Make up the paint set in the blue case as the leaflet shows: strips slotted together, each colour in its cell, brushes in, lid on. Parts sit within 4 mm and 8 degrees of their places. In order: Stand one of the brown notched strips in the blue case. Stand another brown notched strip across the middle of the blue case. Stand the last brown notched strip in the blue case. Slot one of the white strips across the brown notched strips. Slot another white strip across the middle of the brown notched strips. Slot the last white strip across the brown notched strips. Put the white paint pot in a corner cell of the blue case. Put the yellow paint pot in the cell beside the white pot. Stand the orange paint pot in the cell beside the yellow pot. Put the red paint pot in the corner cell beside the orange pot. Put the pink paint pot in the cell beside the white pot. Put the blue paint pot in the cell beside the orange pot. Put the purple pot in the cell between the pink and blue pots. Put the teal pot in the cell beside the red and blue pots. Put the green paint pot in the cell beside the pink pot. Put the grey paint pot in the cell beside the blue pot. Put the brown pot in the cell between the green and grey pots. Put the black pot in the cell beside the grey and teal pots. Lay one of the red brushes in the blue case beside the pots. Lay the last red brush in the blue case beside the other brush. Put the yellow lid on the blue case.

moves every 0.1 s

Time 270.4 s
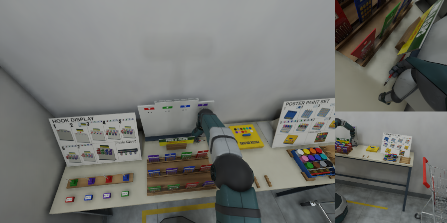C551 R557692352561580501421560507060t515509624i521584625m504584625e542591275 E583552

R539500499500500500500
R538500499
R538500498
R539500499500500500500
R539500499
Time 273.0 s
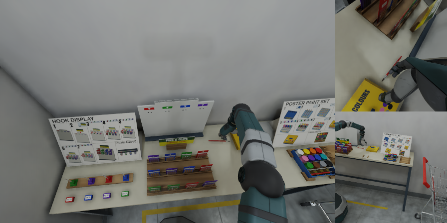C551 R595681351561579501421561507060t515509624i521585626m505585625e560595272 E583552

Rt500495501i498506501m500488496
Rt500487500i496514500m500467479
Rt500483499i495514499m501463461
Rt500484498i496513497m502476458
Ri498508498m501491473
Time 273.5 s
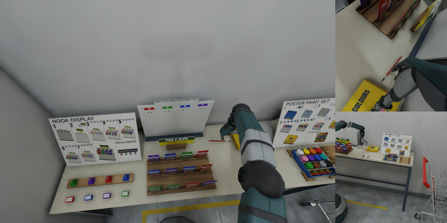C551 R595681351561579501421561507069t515490624i516603624m506544582e560595272 E583552

Rm500499489
Rm500500496
hold
R498497500501501500500t500515502i499488502
R495493500502504500500t500516501
R491490499503507500500t500514498i500488500
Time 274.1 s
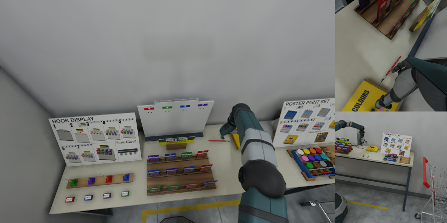C551 R594680351562579500421561509055t515500625i515596626m506544575e559593271 E583552

R488489499504511500500t500509493i500489492
R485490499505513500500t501511485i501489487
R482491500506515500500t501509485i501489484
R482492500506515501500t501511489i501490489
R483493499506514501500t501511495i501490495
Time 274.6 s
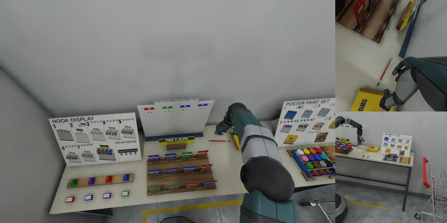C551 R587675350561579493426559532029t516516608i516576609m506544575e555581269 E583552

R486494499505511501500t501509498i501490499
R490496500503508501500t501509499i501490500
R494498500502505501500t501506500i501495500
Rt500505500i500496500
Rt499496500i500498499
